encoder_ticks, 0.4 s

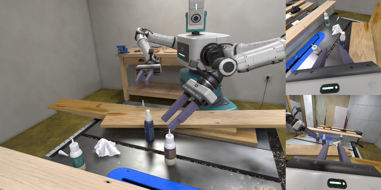R joints 109 8 -116 114 -20 -36 -50, 416 235 162, 37 92 -13, 93 -37 -3, 36. L joints 67 133 -75 134 -93 30 16, 362 511 96, 76 8 -65, 10 -99 0, 52. Torso joints 326. Camera 491 1056 424, -8 -93 -37, -99 12 -8
3290,2144,732,3349,1826,1642,1482,36,2814,3557,1199,3570,992,2386,2234,52,326

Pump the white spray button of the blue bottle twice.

3288,2074,779,3276,1807,1606,1496,36,2847,3524,1195,3559,1133,2403,2040,52,325
